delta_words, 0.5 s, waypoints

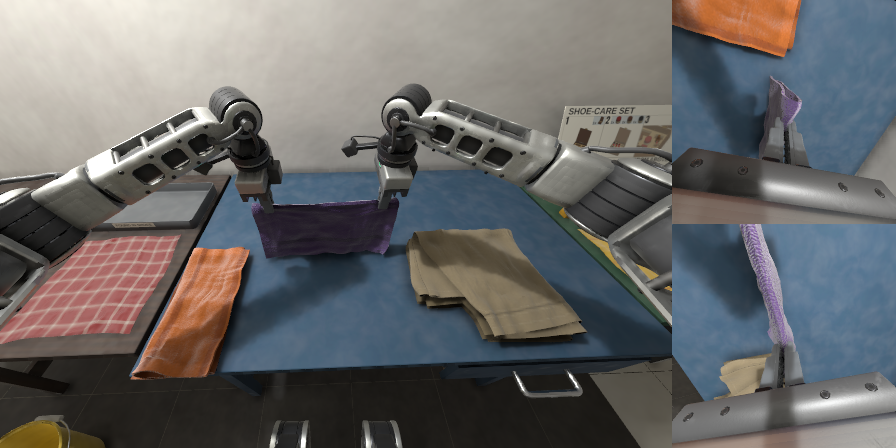R 108 329 399, -1 99 14, -4 -14 99, 4. L -152 330 386, 0 99 13, -5 -13 99, 4. Base. Head 0 45. Camera 1287, 0 71 71, 100 0 0

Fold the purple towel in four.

R right 0 tipaway 0 close 4 L right 0 tipaway 0 close 4 E500500
